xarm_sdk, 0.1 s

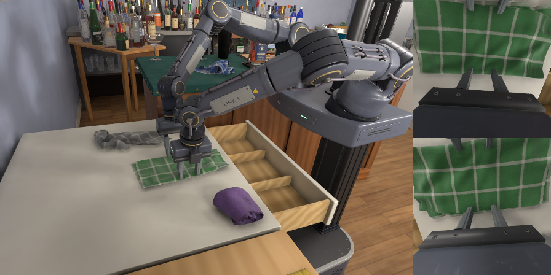R 596 -75 799, 0 16 -99, 100 -3 0, 43. L 596 58 800, -1 -16 -99, -100 4 0, 44. Base. Camera 837 680 1301, -37 -79 -49, -91 41 4
right.set_servo_cartesian([595.7, -74.6, 798.6, -179.8, -8.9, 88.0])
right.set_gripper_position(330)
left.set_servo_cartesian([596.3, 57.6, 799.6, 179.9, -9.0, -92.1])
left.set_gripper_position(338)
base.move(0.0, 0.0, 0.0)

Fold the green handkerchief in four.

right.set_servo_cartesian([595.6, -74.4, 793.0, -179.9, -9.0, 88.0])
left.set_servo_cartesian([596.0, 57.6, 793.4, 179.9, -9.0, -92.1])
base.move(-0.1, 0.0, 0.0)
